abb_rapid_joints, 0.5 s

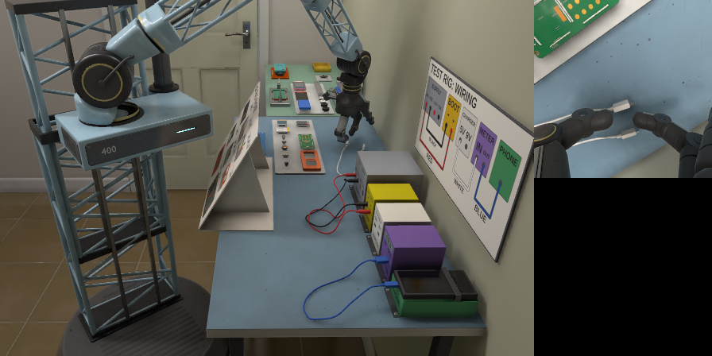R joints -65 54 22 88 -22 37 -13, 184 766 37, -6 10 -99, -30 95 11, 25, tips 0 -25 158, 30 123 158, 0 23 160, -30 124 157. Torso joints 571. Base. Camera 1170 -339 683, -70 53 -49, 60 80 1
MoveAbsJ [-64.9,54.1,21.8,87.7,-22.2,37.1,-13.1], vmax, fine, tool0;
g_MoveTo 25.3;
Set_thumb [0.0,-25.3,157.7];
Set_index [30.3,123.4,158.3];
Set_middle [0.0,23.3,160.2];
Set_ring [-30.3,124.5,157.0];
Set_torso [571.5];
Set_base [0.0,0.0,0.0];

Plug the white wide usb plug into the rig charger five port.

MoveAbsJ [-71.2,50.5,12.2,91.1,-9.5,32.9,19.7], vmax, fine, tool0;
Set_thumb [0.0,-26.0,158.4];
Set_index [30.3,124.8,157.4];
Set_middle [0.0,23.5,160.2];
Set_ring [-30.3,123.7,157.5];
